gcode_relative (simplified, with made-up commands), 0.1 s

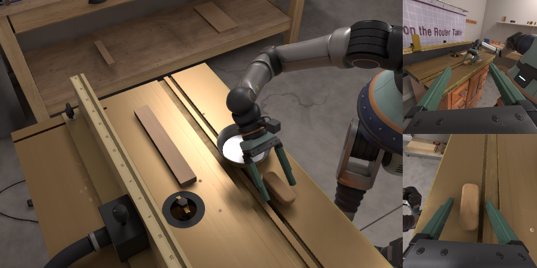R 338 -372 25, 49 55 -68, 75 -66 1, 69. L 436 113 236, -20 -98 -7, -96 18 22, 80. Camera 909 -382 824, -64 -20 -74, -28 96 -2

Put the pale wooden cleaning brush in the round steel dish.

T1 G91 G1 X0.2 Y0.2 Z-0.8 A0.0 B0.0 C0.0 S68.0
